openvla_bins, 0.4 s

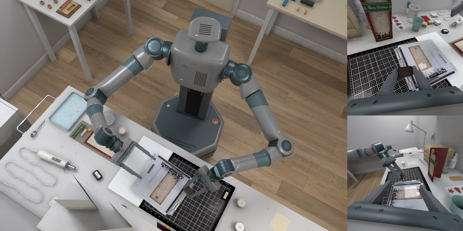R -133 256 1514, 76 61 24, -60 79 -12, 101. L 83 390 1599, -62 55 56, -60 -79 12, 53. Base. Camera 1676, 4 -47 -88

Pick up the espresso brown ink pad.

130 129 134 98 127 127 166 82 99 106 180 73 142 88 128 128 128
